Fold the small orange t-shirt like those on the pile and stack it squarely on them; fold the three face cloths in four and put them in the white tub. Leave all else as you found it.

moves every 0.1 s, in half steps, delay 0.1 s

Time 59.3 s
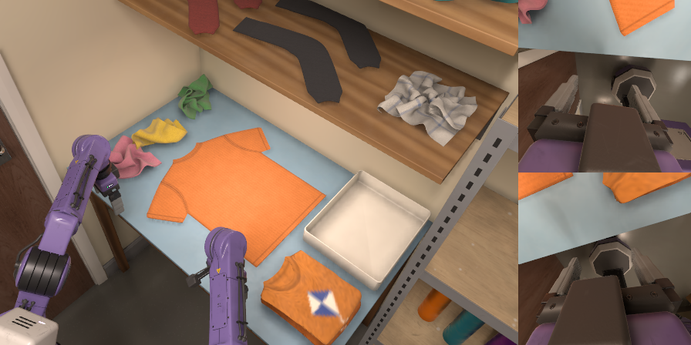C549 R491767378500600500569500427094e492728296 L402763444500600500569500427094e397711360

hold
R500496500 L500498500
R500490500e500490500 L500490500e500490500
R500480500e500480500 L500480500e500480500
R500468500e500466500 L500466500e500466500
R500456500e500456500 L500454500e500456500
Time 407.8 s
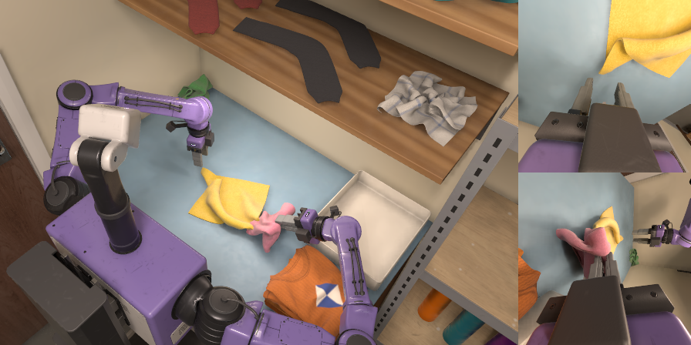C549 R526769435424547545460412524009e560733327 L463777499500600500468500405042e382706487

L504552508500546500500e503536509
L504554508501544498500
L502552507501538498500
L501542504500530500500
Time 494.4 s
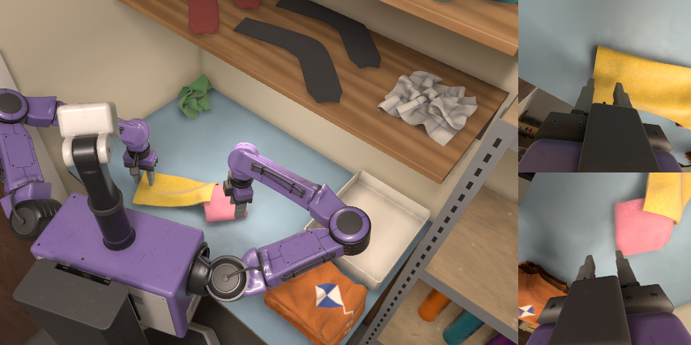C549 R495768443492600497469500595040e561708388 L417789482499600494599500487037e349693461

L500522500
hold
hold
hold
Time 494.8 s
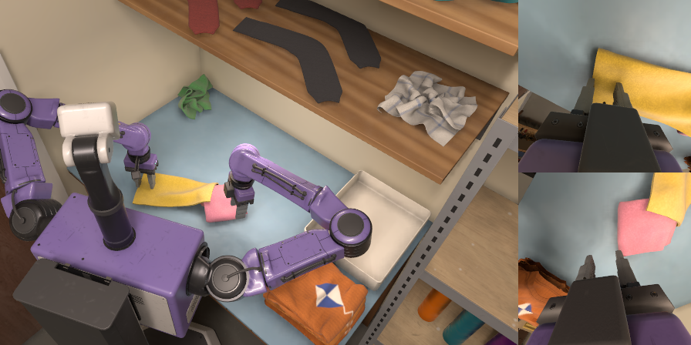C549 R495768443492600497467500595040e561708387 L417791482500600495599500488037e349693461

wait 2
L500504500
L500506500
L500508500
L501508498500500500497
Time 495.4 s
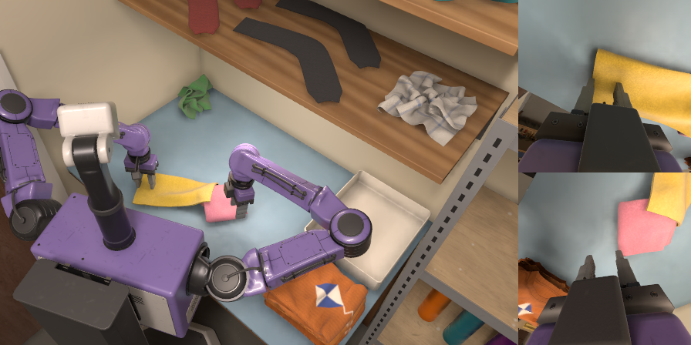C549 R495768443492600497467500595040e561708387 L417792482500600495599500488037e349694462

L499508497
L499508497
hold
L498506499
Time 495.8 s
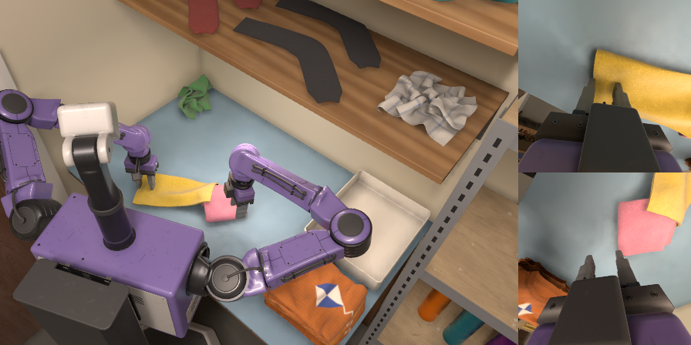C549 R495768442492600497467500595040e561708387 L417793482500600495599500488034e350694462

hold
L498506499499500502503
hold
L500504500499500502497
hold
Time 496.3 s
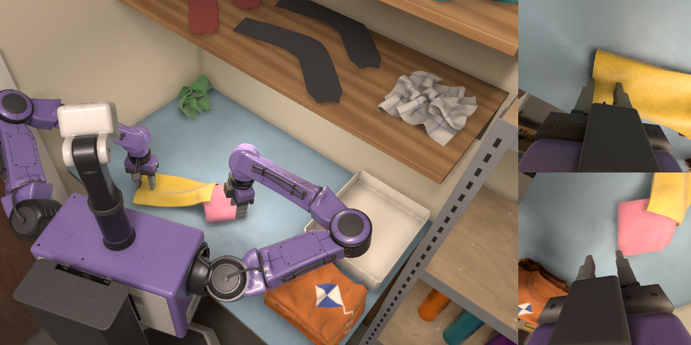C549 R495768442492600497467500595040e561708387 L417793482499600495599500488035e350694462

hold
hold
hold
L498506499500502500496
hold
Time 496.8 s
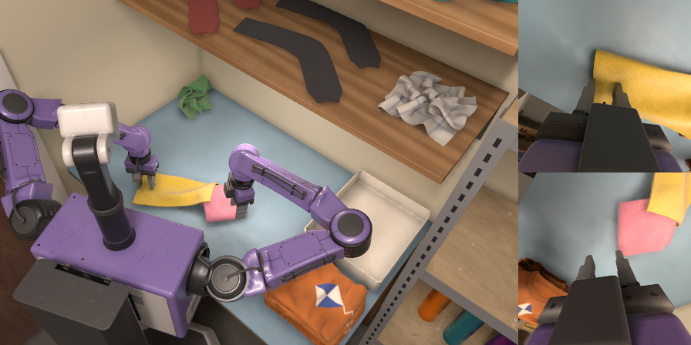C549 R495768442492600497467500595040e561708387 L417793482499600495599500488030e350694462

hold
hold
L498506499500500500494
hold
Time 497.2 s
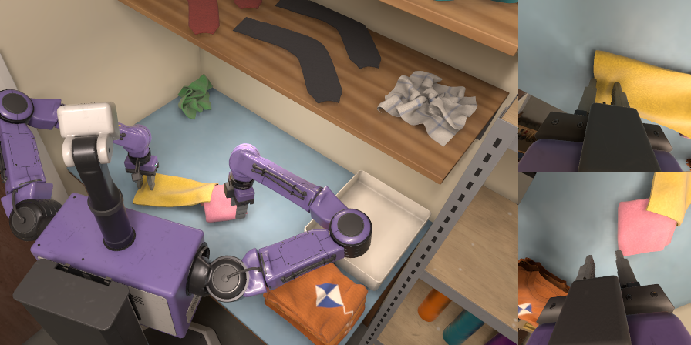C549 R495768442492600497467500595040e561708387 L417793482500600495599500487025e350694462

hold
hold
L498506499497500501495
hold
hold
